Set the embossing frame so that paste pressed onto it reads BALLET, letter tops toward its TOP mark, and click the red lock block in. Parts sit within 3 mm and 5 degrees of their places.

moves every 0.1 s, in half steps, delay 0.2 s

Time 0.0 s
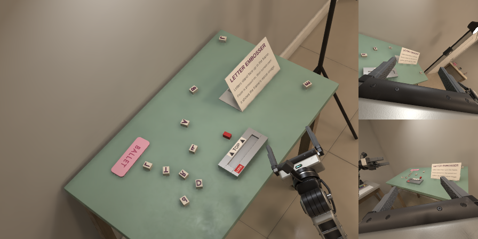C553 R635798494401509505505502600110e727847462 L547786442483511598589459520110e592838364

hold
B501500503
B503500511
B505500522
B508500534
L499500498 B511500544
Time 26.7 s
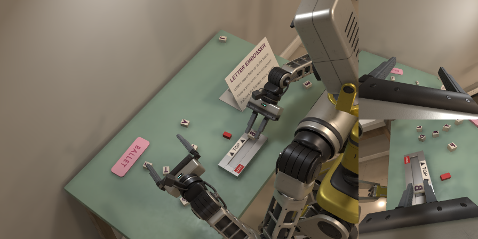C553 R528848487455568442421500562027e612823558 L460786436448511585575459551110e530838379

hold
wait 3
R501502502500502500500
R501506502
R500508500
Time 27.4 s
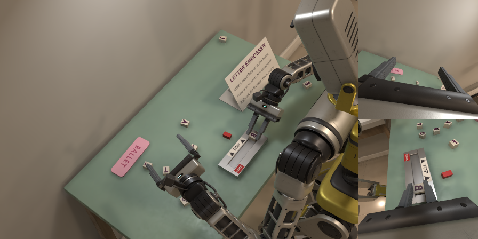C553 R529850487455568442421500562027e613823558 L460786436448511585575459551110e530838379

R500510500
R500510500
R500508500
R501506502
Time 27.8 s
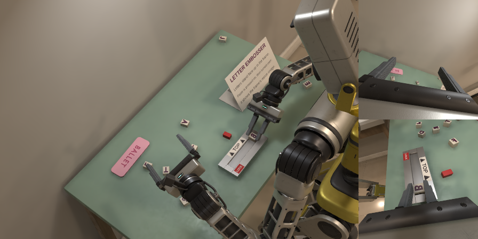C553 R529852487454568443422500562027e614824557 L460786436448511585575459551110e530838379

R503504501
R503504503
hold
hold
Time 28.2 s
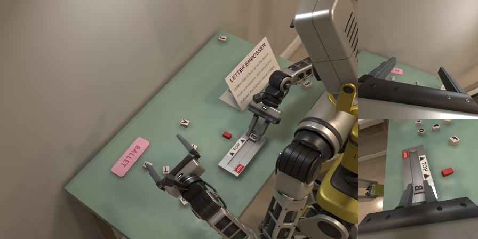C553 R529853488454568443422500562027e615824557 L460786436448511585575459551110e530838379

R500502500502500499511
hold
R500500500500500500500
hold
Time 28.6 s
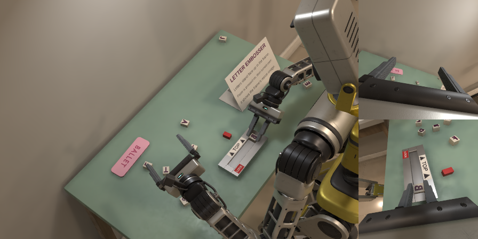C553 R529853488454568443422500562032e615824557 L460786436448511585575459551110e530838379

R500496500
R500486500
R496472501500502500500
R486466507500508500500
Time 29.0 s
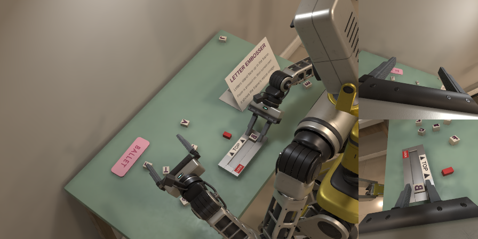C553 R529853488454568443422500562038e615824557 L460786436448511585575459551110e530838379

R469468513502520499500
R437480525503538497500
R408492535504554494500
R392500543504566494500
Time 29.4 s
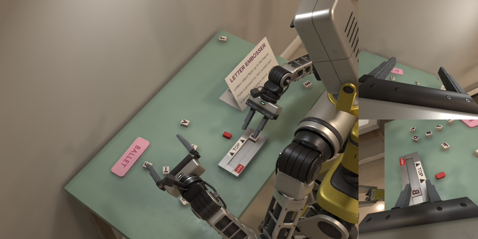C553 R524846490449569449429500570038e612823558 L460786436448511585575459551110e530838379

R385500547504572494500
R380500549504576492500
R380500549502576493500
R381500549502574493500e390474442
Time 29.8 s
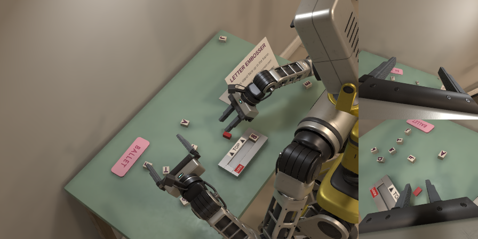C553 R501846499435573479469500595038e597828549 L460786436448511585575459551110e530838379

R385502547502572493500e386440460
R402506539500562494500e400428470
R426510531499548496500e424438472
R458514519499528498500e455460482
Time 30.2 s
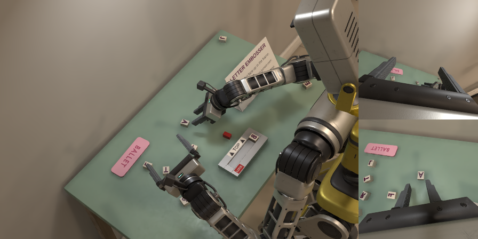C553 R476846509437577514522500598038e574823537 L460786436448511585575459551110e530838379

R483514510502512499500e480480492
R495510504e496494499
R498504501500500500500
hold
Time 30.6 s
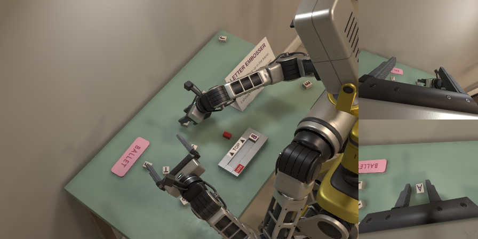C553 R468849512442578525539499592038e563814533 L460786436448511585575459551110e530838379

hold
R500512500500504500500e498494501
R498524501500506500500e494490502
R498530501e496492501
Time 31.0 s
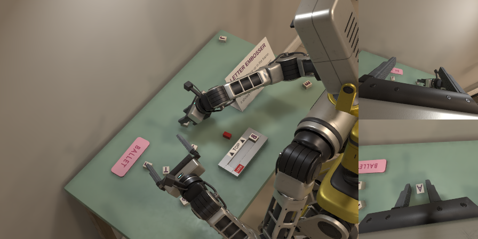C553 R468849512442578525539500592038e563814533 L460786436448511585575459551110e530838379

R500530500500502500500e499496503
R503522501e499496503
R501512502e499494504
R500506500e498490505
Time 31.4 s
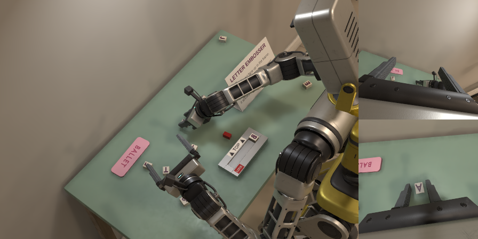C553 R468855512443578527542500591038e562812533 L460786436448511585575459551110e530838379

Re496490506
hold
hold
hold
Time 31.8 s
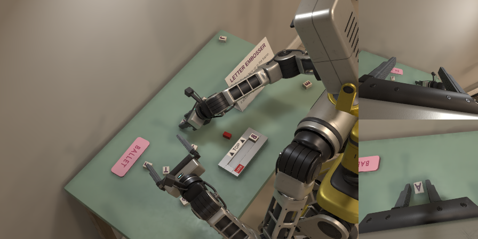C553 R468857512443578527542500591038e562810534 L460786436448511585575459551110e530838379

R500500500500500500478
hold
hold
hold
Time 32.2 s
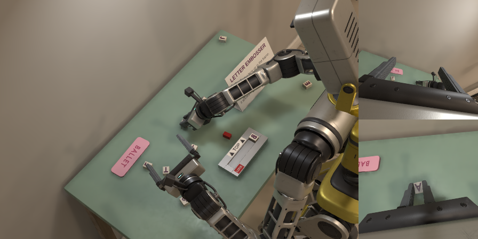C553 R468857512443578527542500591021e562810534 L460786436448511585575459551110e530838379

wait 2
R500484500e494484508
R502466499500498500500e492468518
R508448497500490500500e500464530
R514442493500478500500
R526458484500458500500
